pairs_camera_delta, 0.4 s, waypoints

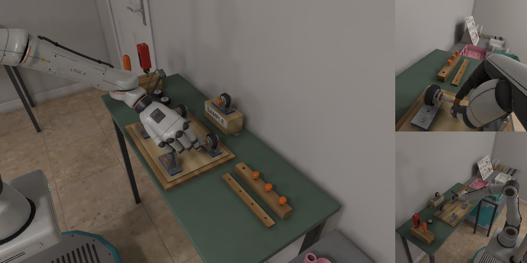R -12 45 898, 52 60 61, 50 37 -78, 2, tips 22 50 176, 23 82 178, 9 64 90, -15 61 79, -31 59 72. Base. Camera 665, -3 -78 -62

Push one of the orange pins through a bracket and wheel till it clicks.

position x=+7 y=-3 z=+3 rotation rx=+0.0 ry=+0.0 rz=-0.1 grip=-2 thumb thumb_x=+4 thumb_y=+28 thumb_z=-10 index index_x=+5 index_y=-31 index_z=-13 middle middle_x=+0 middle_y=+0 middle_z=+0 ring ring_x=+0 ring_y=+0 ring_z=-1 little little_x=+1 little_y=+0 little_z=+0 | base forward=+0 left=+0 turn_left=+0.0
